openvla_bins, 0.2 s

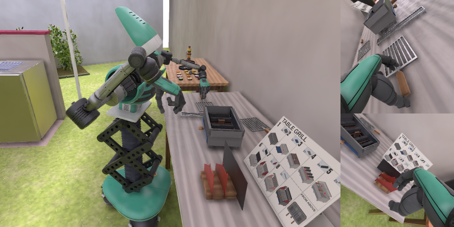R -4 -14 784, -2 89 45, 98 -7 17, 32, tips 15 23 124, 24 71 126, 6 71 125, -10 41 66, -21 40 60. L 262 -150 1777, -1 93 37, -13 -37 92, 84, tips 15 3 125, 24 -96 125, 6 -96 126, -10 -41 66, -22 -39 60. Base. Camera 709, 2 -89 -45

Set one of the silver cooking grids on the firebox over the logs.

128 128 128 128 128 128 86 128 128 128 128 128 128 128 128 128 128 128 128 128 128 128 128 133 130 128 128 128 223 128 128 128 128 128 128 128 128 128 128 128 128 128 128 128 128 128 128
